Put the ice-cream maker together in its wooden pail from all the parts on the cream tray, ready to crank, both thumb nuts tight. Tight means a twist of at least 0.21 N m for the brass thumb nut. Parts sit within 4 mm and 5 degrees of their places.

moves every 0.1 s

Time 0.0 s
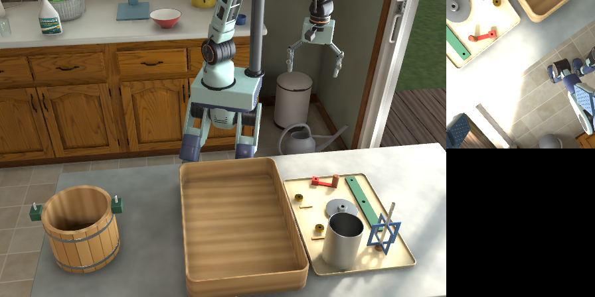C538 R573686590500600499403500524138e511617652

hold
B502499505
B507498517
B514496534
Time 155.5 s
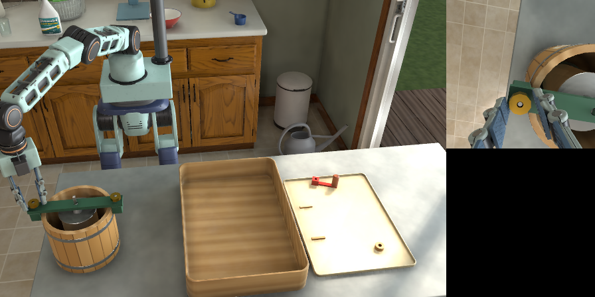C538 R365722474500600500578501562037e392646557

R500500500500445501500
R500500500500444500500
R500500500500445500500
R499500500500446500500
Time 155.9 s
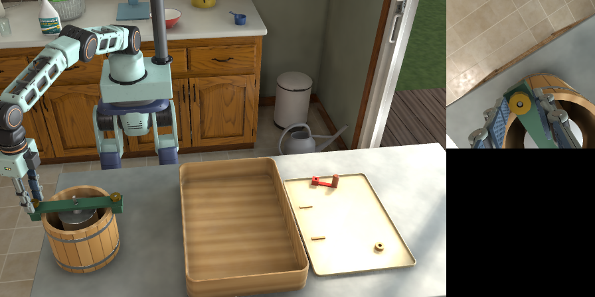C538 R365722474499600500516500599037e390645558

R501499500500446500500
R500500500500446500500
R499500500500445500500
R500500500501445500500
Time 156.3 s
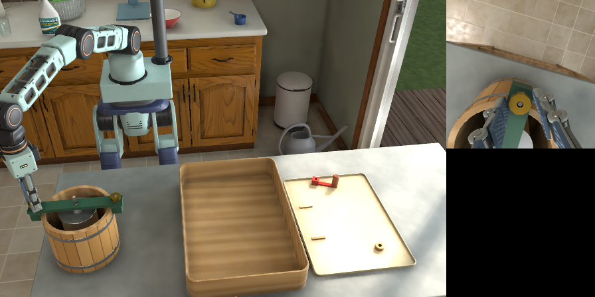C538 R365722473499600499430500571038e388644559

R501500500500445500500
R500501501500445500500
R500500501500445501500
R500500500500446501500
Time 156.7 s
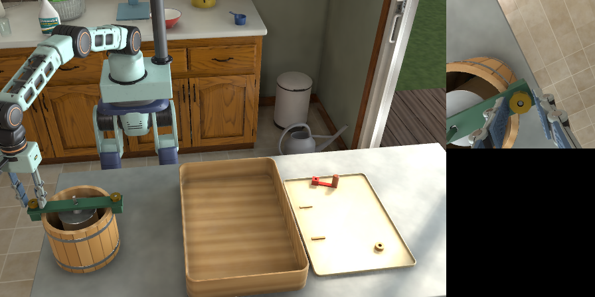C538 R365722474499600499400499495037e386644559

R500500500501446500500
R500500500501445500500
R500500500500445500500
R500500500500445500500
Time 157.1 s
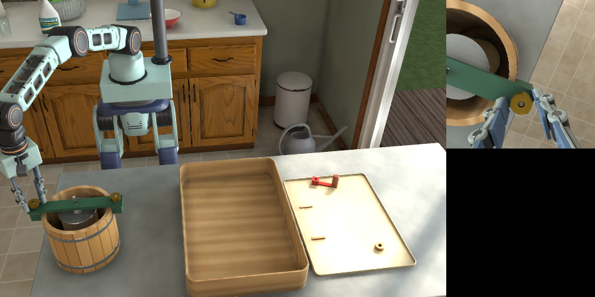C538 R365722474499600500437499423037e383644560

R500500500500446500500
R500501500500446500500
R500500500500445500500
R500499500500457500500
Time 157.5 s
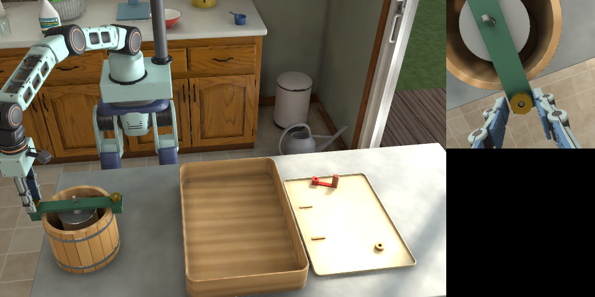C538 R365722474499600499504499400037e381644560

R500500500500480500500
hold
hold
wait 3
R500501500
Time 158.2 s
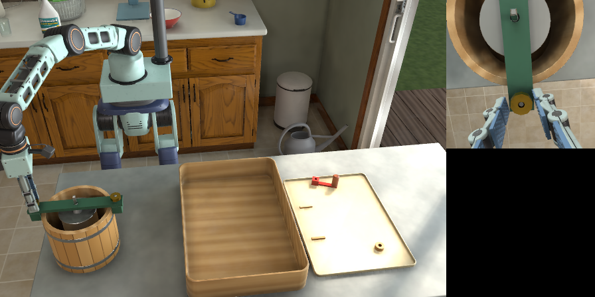C538 R365722474499600499532499405038e380644560

hold
hold
hold
R500500500500500500482
hold
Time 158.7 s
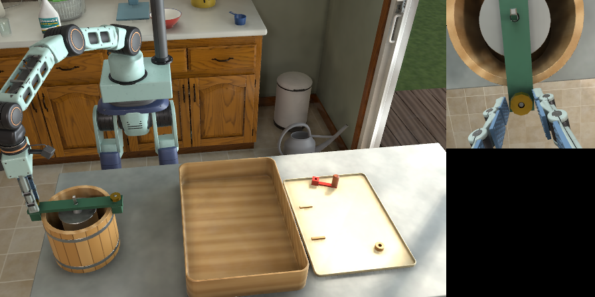C538 R365723474499600499532499405036e380645560

hold
hold
hold
hold
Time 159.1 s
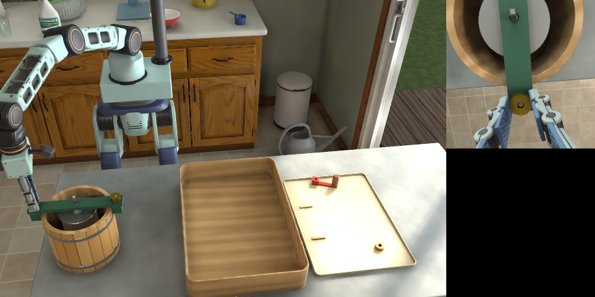C538 R365723473499600499532499405027e380645560

R500500501500512500500
R500500501500534500500
R500500501500550500500
R500500501500555500500
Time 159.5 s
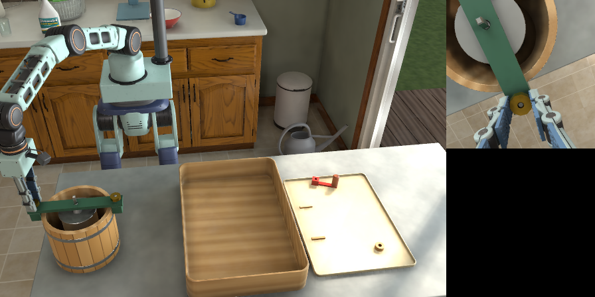C538 R365723473499600499499499400027e382644560

R500500501500555500500
R500500501500556500500
R500500501500556500500
R500500501500555500500
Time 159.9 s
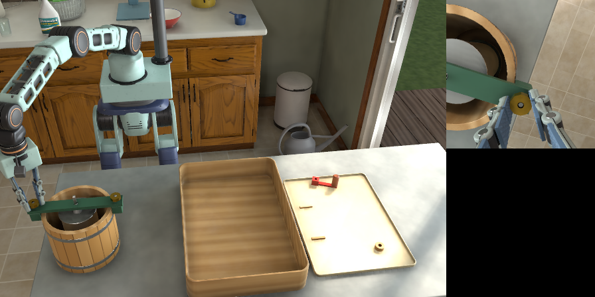C538 R365723473499600499418499442027e384644559

R500500501500556500500
R500500501500556500500
R500499501500556500500
R500499501500555500500
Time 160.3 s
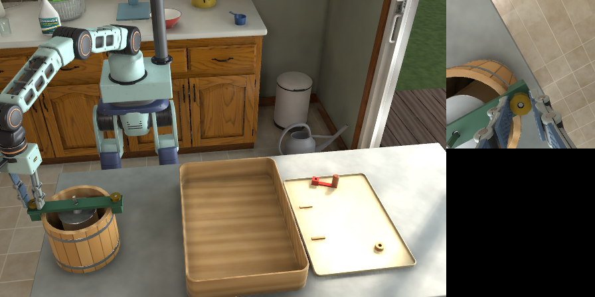C538 R365723473499600500402499522027e387645559

R500499501499556500500
R501499501499555500500
R501499501500555500500
R501499501500555500500
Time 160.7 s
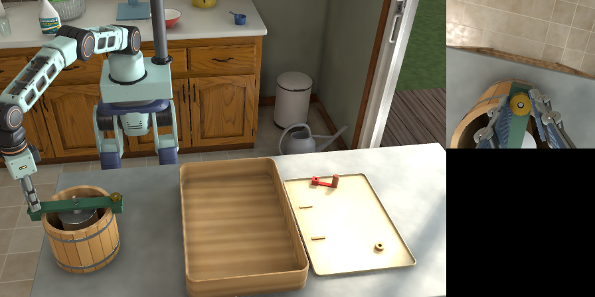C538 R365723473499600500451500587027e389645558

R501499501499556500500
R501499501499555500500
R501499501499555500500
R501499501499555500500
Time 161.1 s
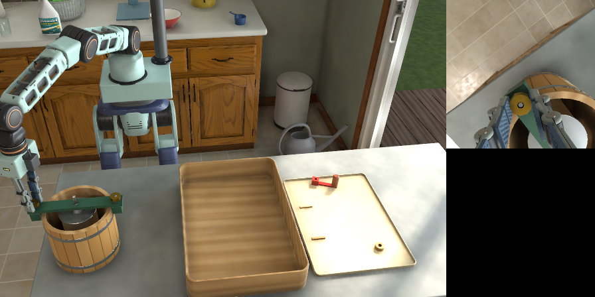C538 R365723473499600500532500595027e391645558

R501499500499555500500
R501499500499556500500
R501499500499556500500
R501499500500555500500
